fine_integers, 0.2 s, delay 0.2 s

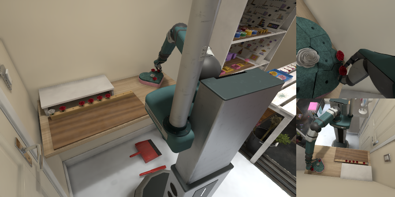R 763 -225 69, 4 -32 -95, 100 10 0, 17, tips 15 25 124, 15 69 125, 7 43 69. Base. Camera -331 417 734, 70 -36 -61, -41 -91 6
76316,-22530,6856,19333,21324,-3175,1659,1543,2472,12398,1495,6931,12484,674,4331,6909,0,0,0

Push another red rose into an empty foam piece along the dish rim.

76331,-22519,6941,19344,21288,-3190,1870,1512,2230,12407,1491,7157,12494,670,4336,6906,0,2,0
